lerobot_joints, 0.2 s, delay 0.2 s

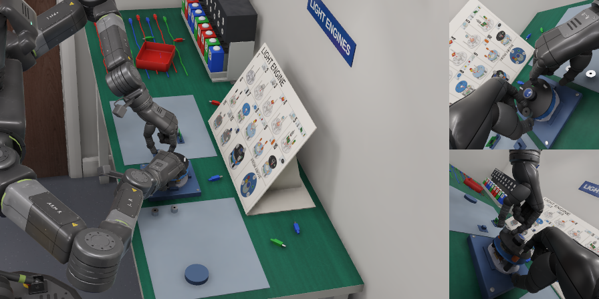R joints 98 61 -105 131 12 -23 73, 466 -73 61, 36 41 -84, 56 63 54, 29, tips 15 16 125, 15 77 126, 6 44 74, -10 40 66, -21 39 59. L joints 122 27 -108 120 66 -61 78, 460 8 83, 0 0 -100, -91 42 0, 11, tips 14 -28 124, 15 -66 125, 7 -42 72, -10 -40 65, -22 -39 59. Torso joints 179. Base. Camera 164 -1469 1246, 24 76 -60, 97 -25 8
{"right_j1.pos": 97.6, "right_j2.pos": 60.8, "right_j3.pos": -105.0, "right_j4.pos": 130.6, "right_j5.pos": 11.6, "right_j6.pos": -23.2, "right_j7.pos": 72.7, "right_grip.pos": 30, "right_thumb_x.pos": 14.9, "right_thumb_y.pos": 16.4, "right_thumb_z.pos": 124.5, "right_index_x.pos": 14.7, "right_index_y.pos": 76.6, "right_index_z.pos": 125.6, "right_middle_x.pos": 6.4, "right_middle_y.pos": 43.8, "right_middle_z.pos": 74.3, "right_ring_x.pos": -10.0, "right_ring_y.pos": 39.8, "right_ring_z.pos": 66.2, "right_little_x.pos": -21.4, "right_little_y.pos": 39.3, "right_little_z.pos": 59.3, "left_j1.pos": 122.5, "left_j2.pos": 27.3, "left_j3.pos": -108.3, "left_j4.pos": 120.0, "left_j5.pos": 66.3, "left_j6.pos": -61.0, "left_j7.pos": 77.8, "left_grip.pos": 12, "left_thumb_x.pos": 14.4, "left_thumb_y.pos": -28.0, "left_thumb_z.pos": 123.9, "left_index_x.pos": 15.2, "left_index_y.pos": -66.2, "left_index_z.pos": 125.5, "left_middle_x.pos": 6.7, "left_middle_y.pos": -42.0, "left_middle_z.pos": 72.3, "left_ring_x.pos": -9.5, "left_ring_y.pos": -39.9, "left_ring_z.pos": 65.4, "left_little_x.pos": -21.6, "left_little_y.pos": -39.0, "left_little_z.pos": 58.7, "t1.pos": 178.9, "forward.pos": 0.0, "left.pos": 0.0, "turn_left.pos": 0.0}

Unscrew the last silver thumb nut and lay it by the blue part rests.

{"right_j1.pos": 97.9, "right_j2.pos": 60.5, "right_j3.pos": -105.6, "right_j4.pos": 130.3, "right_j5.pos": 12.2, "right_j6.pos": -23.4, "right_j7.pos": 72.5, "right_grip.pos": 27, "right_thumb_x.pos": 15.0, "right_thumb_y.pos": 16.9, "right_thumb_z.pos": 124.5, "right_index_x.pos": 15.3, "right_index_y.pos": 70.4, "right_index_z.pos": 124.6, "right_middle_x.pos": 6.3, "right_middle_y.pos": 43.8, "right_middle_z.pos": 73.6, "right_ring_x.pos": -10.0, "right_ring_y.pos": 39.8, "right_ring_z.pos": 66.3, "right_little_x.pos": -21.1, "right_little_y.pos": 38.9, "right_little_z.pos": 59.1, "left_j1.pos": 122.4, "left_j2.pos": 27.3, "left_j3.pos": -108.3, "left_j4.pos": 119.9, "left_j5.pos": 66.4, "left_j6.pos": -61.1, "left_j7.pos": 78.0, "left_grip.pos": 6, "left_thumb_x.pos": 14.4, "left_thumb_y.pos": -32.0, "left_thumb_z.pos": 124.8, "left_index_x.pos": 15.2, "left_index_y.pos": -61.2, "left_index_z.pos": 125.5, "left_middle_x.pos": 5.7, "left_middle_y.pos": -43.2, "left_middle_z.pos": 74.6, "left_ring_x.pos": -9.5, "left_ring_y.pos": -39.9, "left_ring_z.pos": 65.5, "left_little_x.pos": -21.4, "left_little_y.pos": -39.1, "left_little_z.pos": 58.7, "t1.pos": 178.7, "forward.pos": 0.0, "left.pos": 0.0, "turn_left.pos": 0.0}
